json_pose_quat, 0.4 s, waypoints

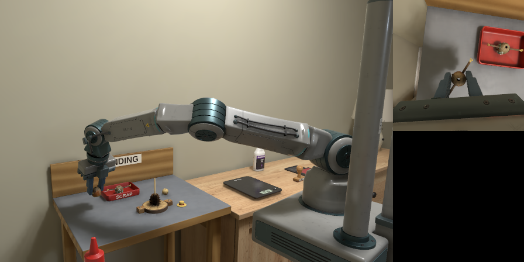R 640 470 75, 35 -5 -93, 9 -99 8, 30. Base. Camera -327 861 462, 74 -65 -18, -66 -76 1
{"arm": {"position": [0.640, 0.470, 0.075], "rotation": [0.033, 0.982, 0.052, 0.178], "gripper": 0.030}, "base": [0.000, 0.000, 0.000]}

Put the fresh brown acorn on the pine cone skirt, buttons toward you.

{"arm": {"position": [0.611, 0.420, 0.101], "rotation": [0.005, 0.937, 0.336, 0.096], "gripper": 0.024}}
